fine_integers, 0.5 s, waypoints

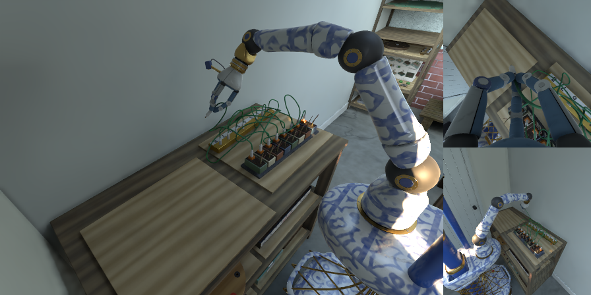R 651 139 1115, 22 56 -80, 29 -82 -49, 1, tips 0 -14 147, 5 2 148, -6 2 148. Base. Camera 99 656 1537, 55 -55 -63, -72 -69 -3
65082,13931,111509,-25310,-2959,-3934,143,0,-1375,14671,550,220,14812,-619,187,14823,0,0,0

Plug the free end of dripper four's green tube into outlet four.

65082,13931,111509,-25249,-2788,-3886,98,0,-535,14260,-854,-472,13993,807,-511,13997,60,-8963,-3
